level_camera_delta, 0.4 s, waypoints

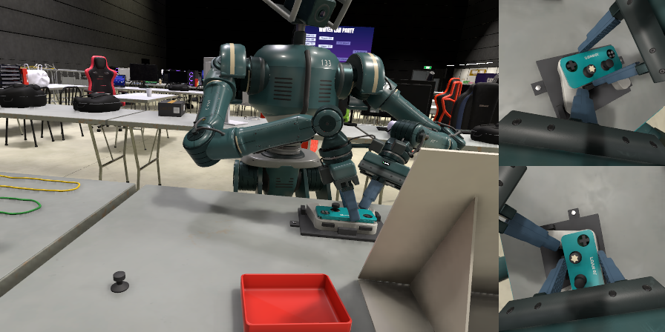R 244 277 684, 35 94 -3, -8 0 -100, 57. L 291 280 726, -50 79 -34, -75 -20 63, 0. Base. Camera 330, 1 27 96, 100 -5 0

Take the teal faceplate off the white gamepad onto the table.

R500496499500500500490 L500512500502500499501 B500500500
